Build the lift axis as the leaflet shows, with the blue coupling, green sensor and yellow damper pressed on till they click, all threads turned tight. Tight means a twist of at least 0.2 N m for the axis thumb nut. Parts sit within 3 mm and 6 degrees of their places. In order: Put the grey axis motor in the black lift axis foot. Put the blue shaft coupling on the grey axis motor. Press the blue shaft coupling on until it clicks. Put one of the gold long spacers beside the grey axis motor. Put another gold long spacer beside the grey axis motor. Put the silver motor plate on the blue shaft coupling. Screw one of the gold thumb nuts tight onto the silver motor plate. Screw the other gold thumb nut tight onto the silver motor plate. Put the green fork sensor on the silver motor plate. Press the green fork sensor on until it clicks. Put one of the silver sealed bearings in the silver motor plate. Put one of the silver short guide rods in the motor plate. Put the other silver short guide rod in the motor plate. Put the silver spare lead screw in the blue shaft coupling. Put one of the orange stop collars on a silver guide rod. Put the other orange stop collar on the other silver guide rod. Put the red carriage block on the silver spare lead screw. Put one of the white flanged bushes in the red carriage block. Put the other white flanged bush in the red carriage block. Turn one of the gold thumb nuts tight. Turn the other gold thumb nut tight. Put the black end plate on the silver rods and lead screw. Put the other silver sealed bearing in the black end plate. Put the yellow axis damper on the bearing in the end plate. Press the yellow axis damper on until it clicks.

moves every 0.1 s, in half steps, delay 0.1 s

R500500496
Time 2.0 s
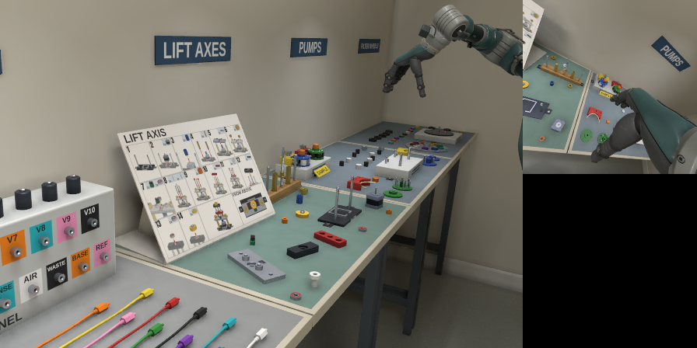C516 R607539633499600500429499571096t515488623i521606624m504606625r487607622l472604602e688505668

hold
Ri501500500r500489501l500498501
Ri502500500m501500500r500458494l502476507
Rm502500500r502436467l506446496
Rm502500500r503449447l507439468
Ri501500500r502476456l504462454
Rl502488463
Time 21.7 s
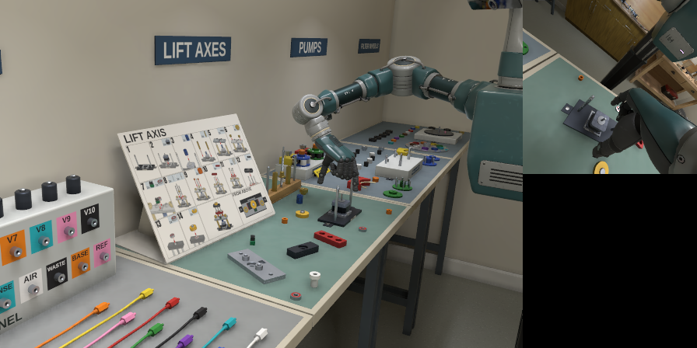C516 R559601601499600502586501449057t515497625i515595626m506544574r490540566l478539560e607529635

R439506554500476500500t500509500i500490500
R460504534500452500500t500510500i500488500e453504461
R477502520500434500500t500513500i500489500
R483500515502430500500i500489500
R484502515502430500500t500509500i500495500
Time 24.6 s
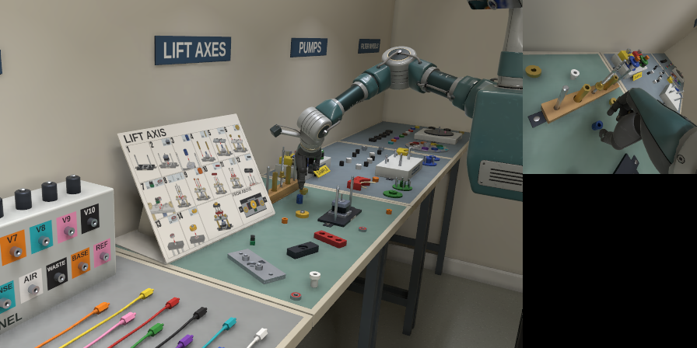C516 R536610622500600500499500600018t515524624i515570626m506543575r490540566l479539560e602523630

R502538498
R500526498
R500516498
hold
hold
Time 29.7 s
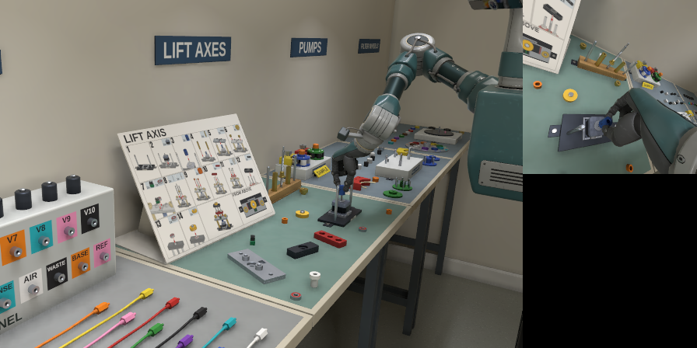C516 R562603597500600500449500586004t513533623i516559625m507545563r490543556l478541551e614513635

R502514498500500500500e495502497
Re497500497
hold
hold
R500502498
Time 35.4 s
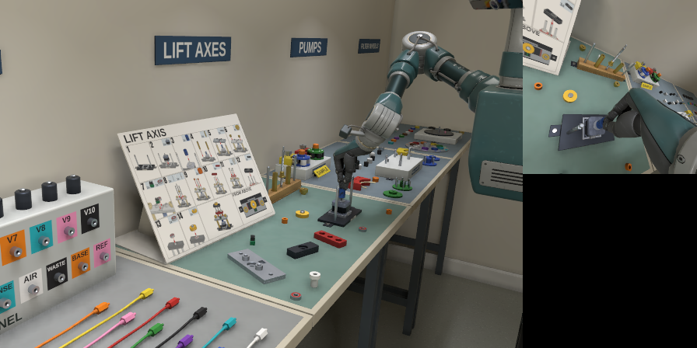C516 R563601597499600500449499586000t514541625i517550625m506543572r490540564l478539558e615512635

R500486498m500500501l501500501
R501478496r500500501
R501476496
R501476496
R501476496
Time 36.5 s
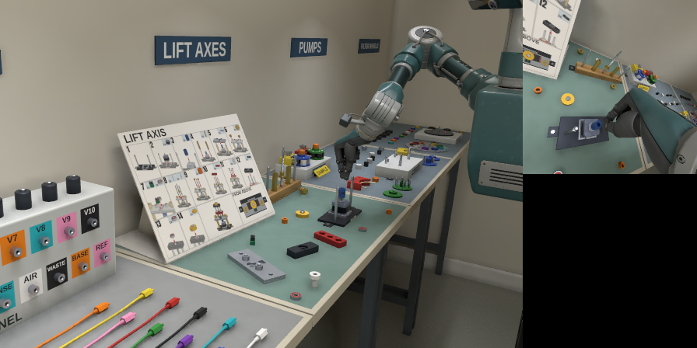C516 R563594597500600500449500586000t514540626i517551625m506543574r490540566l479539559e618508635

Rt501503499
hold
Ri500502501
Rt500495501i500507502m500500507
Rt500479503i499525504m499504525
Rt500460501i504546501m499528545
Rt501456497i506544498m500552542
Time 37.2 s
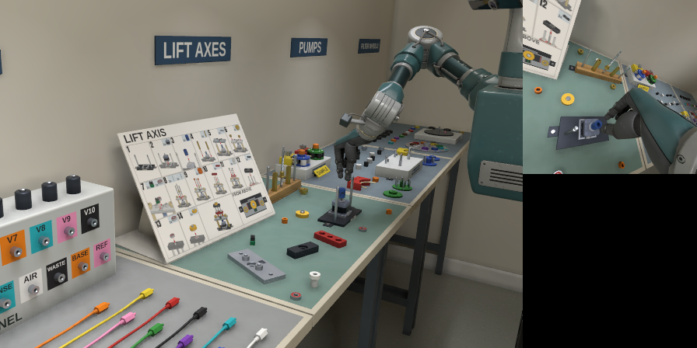C516 R563594597500600500449500586012t514528628i516566629m506544591r490540566l479539559e618508635

Ri505527497m501552525
Rt501483496i504514497
Rm501517500
Rm500509500
hold
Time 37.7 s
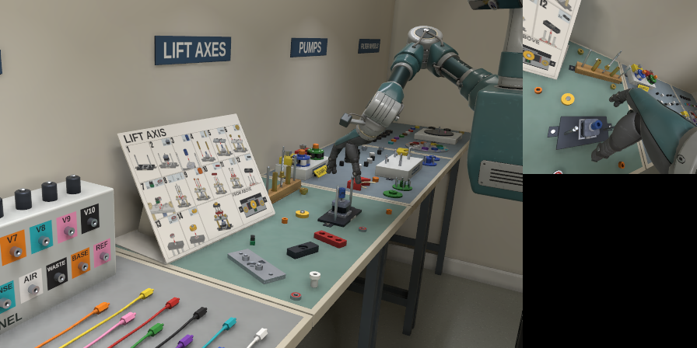C516 R563594597500600500449500586096t515488623i523605624m506602626r490540566l479539559e618508635

R498500500t500503501i500493501m500495500
R486498507t500509501i500487501m500489499
R472496516t500511501i500485501e500498498
R455494527t500512500i500488500m500489500
R444494533502498500500t500511500i500488500m500488500
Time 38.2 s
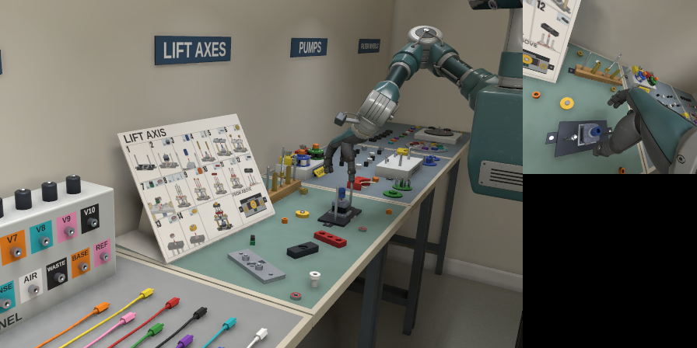C516 R559594599500600500449500586080t515498624i524591625m506595625r490540566l479539559e618508635

R444494533502494500500t500512500i500488500m500488500
R449494530502484498500t500513500i500488500m500488500
R460494522503472497500t500512500i500488500m500488500
R470496516503462497500t500511500i500490500m500488500
R474496515505456497500t500510500i500495500m500493500
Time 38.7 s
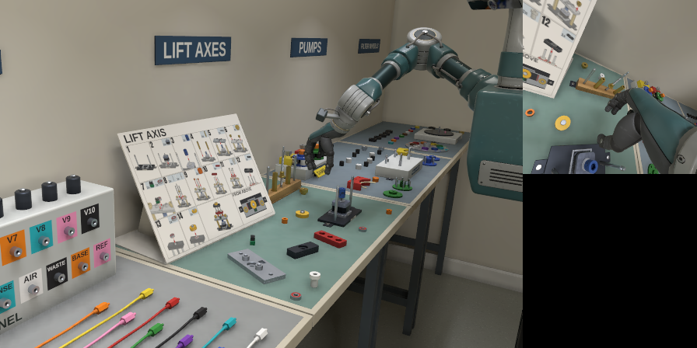C516 R546592608502600502437500578043t515516624i524573625m506576625r490540566l479539559e618509635

R472496515507456497500t500508500i500497500m500495500e518500510
R473496513507456497500t500503500m500497500e516510512
R473496513507456497500t500499500m500499500e519524518
R475496513505456497500t500504499i500497499m500497499r500500499e520530521
R474496515507456497500t500501500i500499500m501500500r499500500e516518514
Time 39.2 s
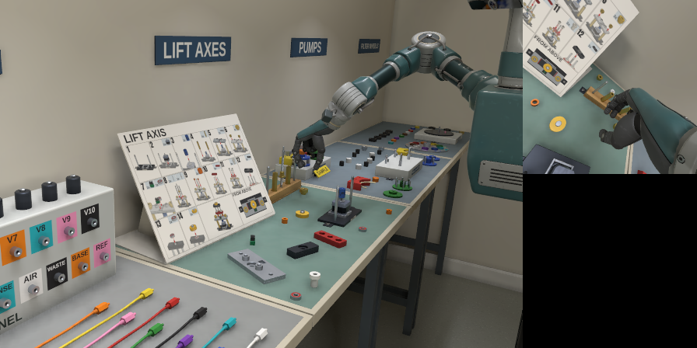C516 R539592612504600508412500547030t515523624i524568625m506569625r490540566l479539559e623511639

R475496513507456497500t500505499i500498499m500498499e509508506
R475496513506456499500t500507498i500497499m500497499r500500497l500500498e511506506
R475496513506456499500t500500501i500501500m500500501r500500501l500499500e507506506
R472498516508460502500t500498501m500501501r500500501l500500501e502506502
R460496522506470501500
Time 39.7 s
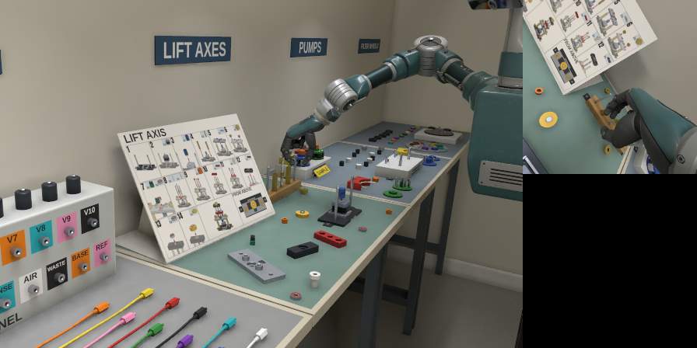C516 R532591617502599515400500510023t515528624i524566625m506567625r490540565l479539559e626514641

R451496526504482501500
R444500531
R446506531
R460514524
R479518514
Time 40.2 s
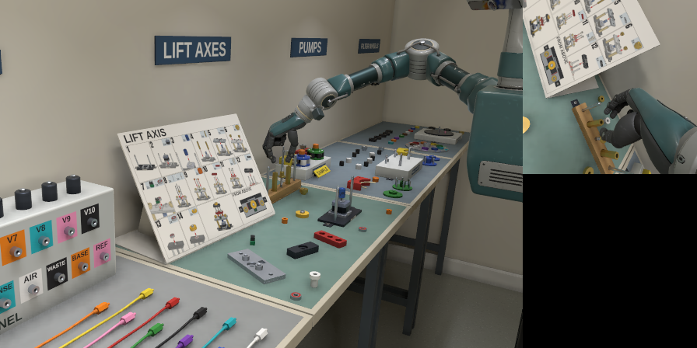C516 R519591625500598517400500499026t515526624i524567625m506568625r490540566l479539560e620516639

R493512503
hold
hold
hold
R500522502
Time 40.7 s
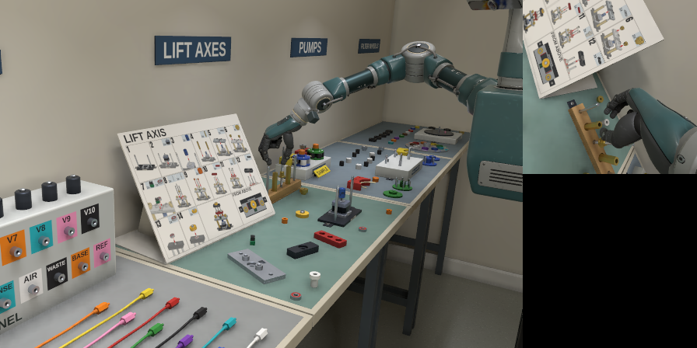C516 R517594626499598518400500499026t515526624i524567625m506568625r490540566l479539560e617518639

R501544506
R501550506
R501538504500500500500
R502524502
R502516500
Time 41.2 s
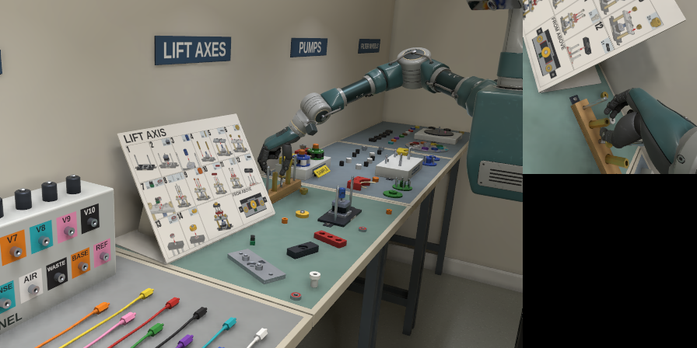C516 R517603628500598517400500499026t515526624i524567625m506568625r490540566l479539560e616523639

R500506498500500500500
hold
hold
Rt500503500i500498500m500497500
Rt500506500i500496500m500495500
Rm500495500
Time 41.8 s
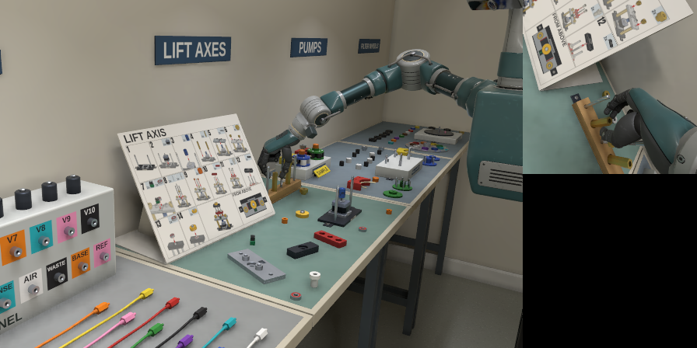C516 R517605628500599517400500499024t515527624i524567625m506566625r490540566l479539560e615524639

Rt500505500i500496500m500495500
Rt500504500i500496500m500495500
Rt500504500i500496500m500495500
Rt500505500i500496500m500495500
Rt500500499i500501500m500495500
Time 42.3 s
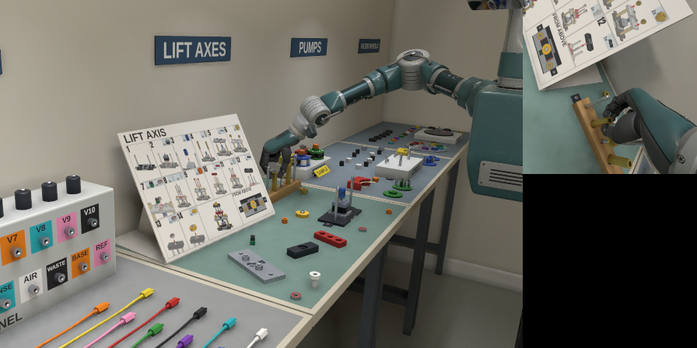C516 R517605628500599517400500499011t515534625i524561625m506558625r490540566l479539560e615524639

Ri500501500m500497500
Rt501508498i499497499m500498499r500500499l500500499
Rt501514496i499494498m500497497r500500497l500500497
Rt500509498i500496499m500499498l501500497
Rt501508498i499495499m500497499r500500497
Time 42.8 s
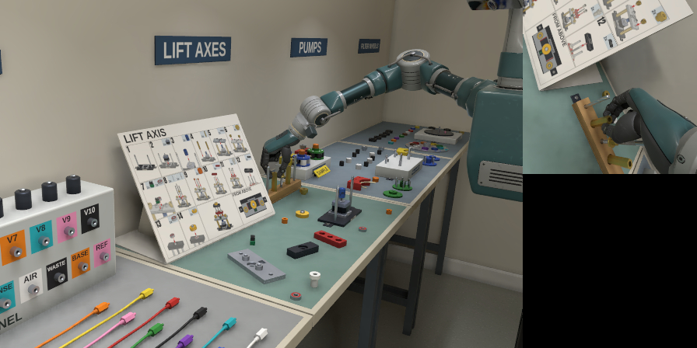C516 R517605628500599517400500499007t515537624i524561625m506556625r490540564l478539558e615524639

Rt501509497i499493498m500496498r500500497l501501497
Rt501510497
Rr500500497
Rr500501497l500500498
Rt502509497l500500498
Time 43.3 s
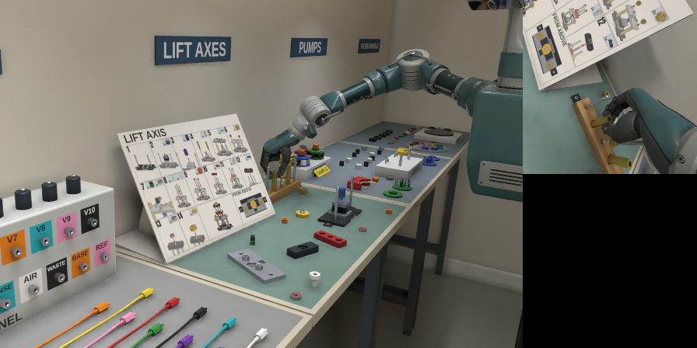C516 R517605628500599517400500499006t515537624i524561625m507556625r490540560l479540555e615524639

R503488497t502508498m499497499r500501497l500500498
R503474497i499495498l500501498e502486498
R500462498t501507498m500498499r500501498e503478497
R506456491500504500500e505478497
R528458463500522498500t501508498m500498499r500501499e514486503
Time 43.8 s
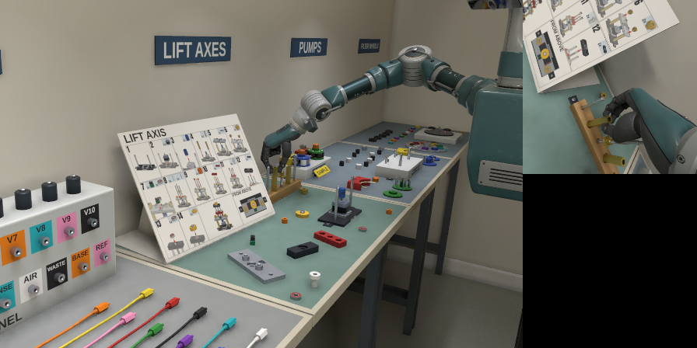C516 R517600628500599517400500499007t515536624i524561625m506556625r490541557l478541552e616521639

R553456436500542498500e514480501
R568456421502554500500t502510497i499493498m500497499r499501499
R571456417502558500500l500501499
R571460415500558498500t502509497
R569460417500558498500
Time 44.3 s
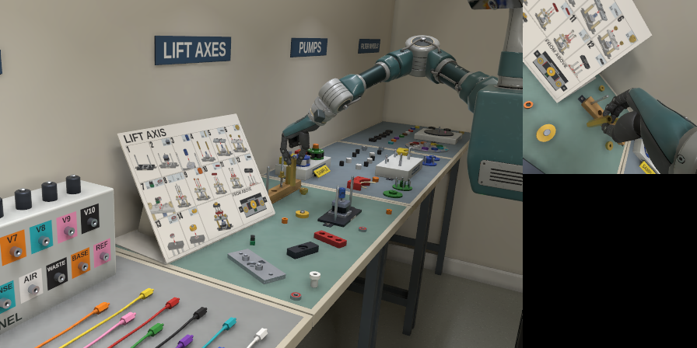C516 R532589612506599516408499538006t515537624i525561625m507556625r490543556l478542551e618514638

R571460419500558498500
R573460417501558496500e462452449
R573462417501558496500
R571464419501554496500e462450439
R559474433500538498500e474458449
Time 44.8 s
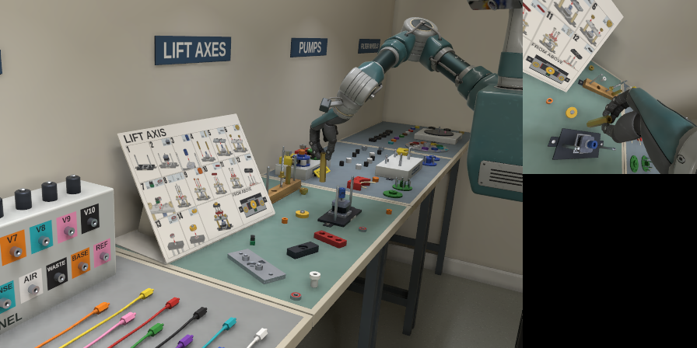C516 R550579591513599511438500578006t515537624i525561625m507556625r489543556l478542551e610502627

R545486450500520498500
R526496473500508498500
hold
hold
hold
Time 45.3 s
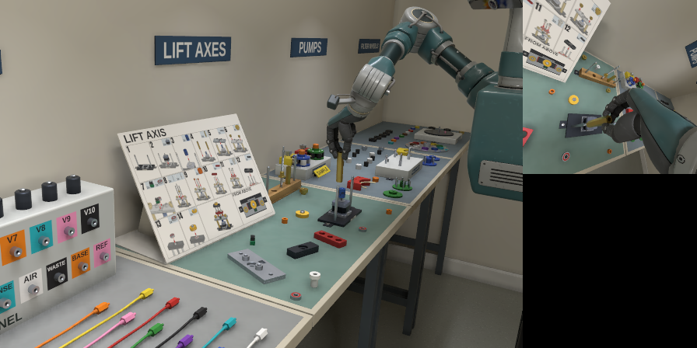C516 R557576583515599509449500586006t515537624i525561625m507556625r489543556l478542551e607496619

hold
hold
R501500496
hold
hold
R501498496
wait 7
R501500496500506500500
R502502498499518504500
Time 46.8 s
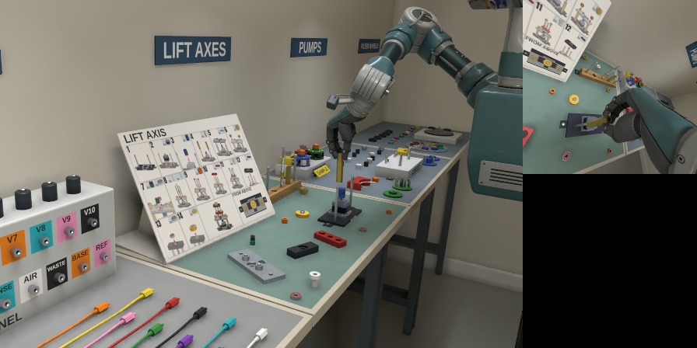C516 R557577583515598509449500586006t515537624i525561625m507556625r489543556l478542551e606496619

R502504498501526506500
R504504499503530507500
R502504498501526504500
R500506498
R502508498500504502500
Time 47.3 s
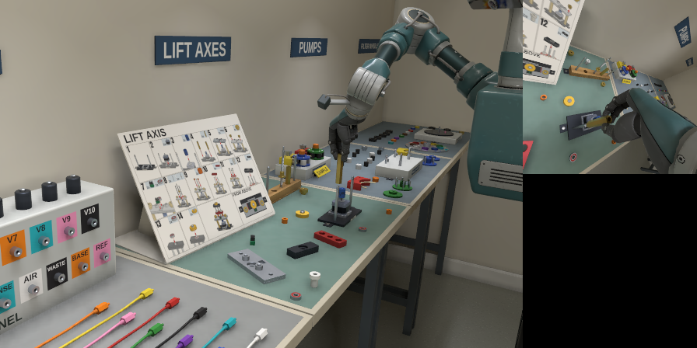C516 R558578583512599506469498595006t515537624i525561625m507556625r489543556l478542551e604497617

R503508497
R501506496
R501506496
R500506498
hold
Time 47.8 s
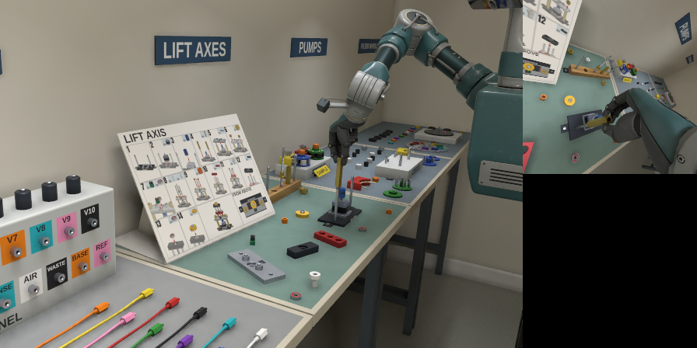C516 R558580583512599506469498595006t515537624i525561625m507556625r489543556l478542551e603498617

Rt503509497i498492498m499498499
R501498496
hold
R501512496
R501538496
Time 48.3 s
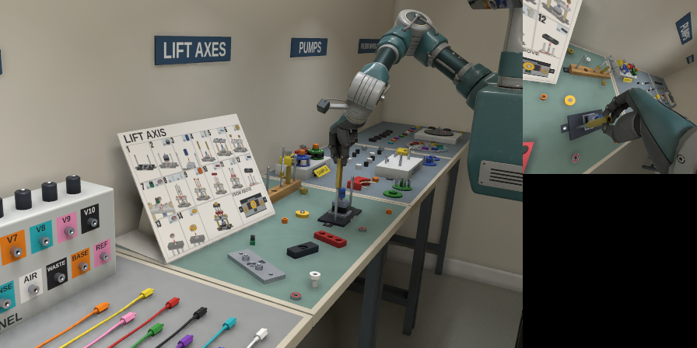C516 R558580583512599506469498595006t516537624i524561626m506555625r489543556l478542551e603498617

R500562498
R500572498
R500572498e470536489
R501570496e470536487
R501558496e476538497
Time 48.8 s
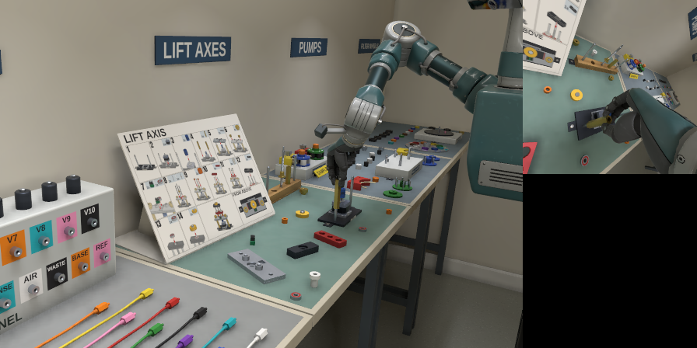C516 R558597583512599506469498595006t516536624i524560626m506555625r489543556l478542551e596506616

R500536498e485536503
R500516498t501505499i499496499m500499500e494524507
Rt500501500i500499500m500499500e499514506
Rt500499500i500501500m500501500
Rt500499500i500502500m500502500
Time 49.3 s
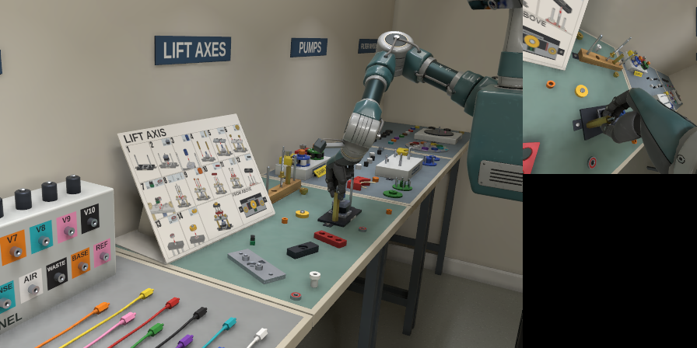C516 R558604583512599506469498595008t515535625i524561626m506555625r489543556l478542551e593513617

Rt500498500i500502500m500503500
Rt500498500i500503500m500503500
Rt500494500i500505500m500508500r500498502l500499501
Ri500503499r500498506l501497503
Rr500500505l501498506
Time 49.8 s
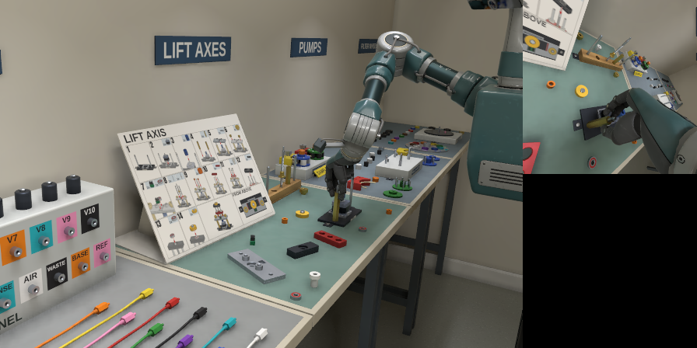C516 R557604583512599506469498595018t515531625i524566626m506562625r490541557l478542551e593513617

Ri500499500m500503501r500500504l501499504
Rl500500502
Rr500500502l500500502
Rr500500502
hold
Rr500500502l501500502
hold
Rr500500502
R502500498r500499501l500499501
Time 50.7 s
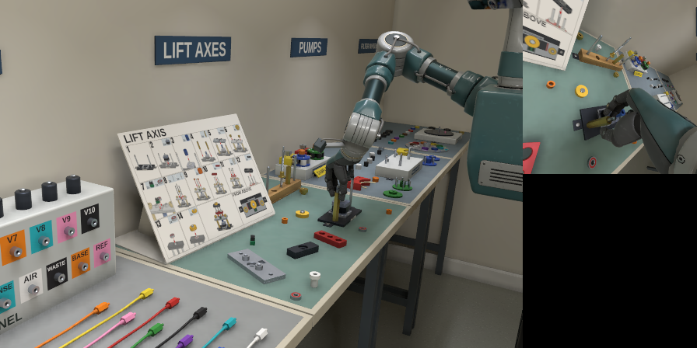C516 R557604583512599506469498595022t515528625i524565626m506566626r490541565l479540559e593513617

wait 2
R500500498
hold
R500498498
R500490498502500500500
R500480498
